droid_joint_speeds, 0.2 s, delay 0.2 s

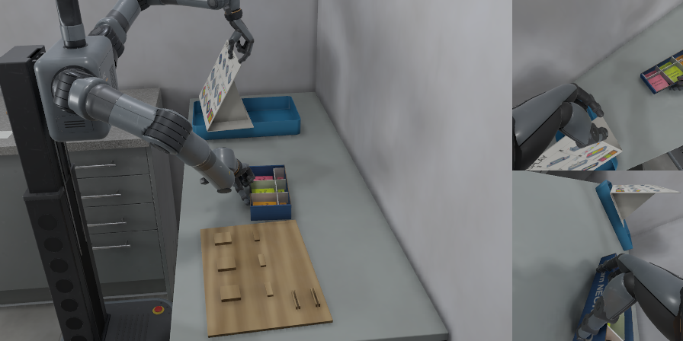R joints 70 49 -112 93 -32 -6 79, 528 -24 28, 42 0 -91, 10 99 5, 71, tips 17 -13 122, 29 105 124, 6 44 75, -13 40 67. L joints 111 94 -99 111 105 -79 41, 524 326 392, -41 -4 -91, -91 -7 41, 10, tips 17 -28 124, 25 -65 125, 6 -44 75, -13 -40 67. Torso joints 769. Base. Camera 454 -1511 909, 6 88 -47, 100 -9 -3

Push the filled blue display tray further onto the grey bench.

[-0.18, -0.14, 0.32, -0.46, 0.04, 0.39, -0.18, 0.26, 0.000, 0.000, 0.000, 0.000, 0.000, 0.000, 0.000, 0.000, 0.000, 0.000, 0.000, 0.000, 0.00, 0.00, 0.00, 0.00, 0.00, 0.00, 0.00, 0.90, 0.000, 0.000, 0.000, 0.000, 0.000, 0.000, 0.000, 0.000, 0.000, 0.000, 0.000, 0.000, 0.000, 0.000, 0.000, 0.00]
